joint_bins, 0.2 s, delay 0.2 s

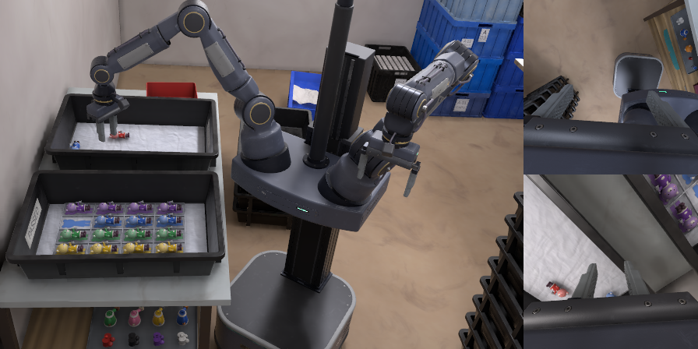R joints 40 20 -14 87 -8 58 -137, 322 -580 174, 0 1 -100, 100 -4 0, 40. L joints -17 -13 -11 103 -22 91 6, 301 300 375, 0 0 -100, 0 -100 0, 110. Torso joints 519. Base. Camera 1458 531 1184, -73 -35 -59, -50 86 9

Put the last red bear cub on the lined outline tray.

154 134 121 117 151 133 126 182 128 128 128 128 128 128 128 255 128 128 128 128
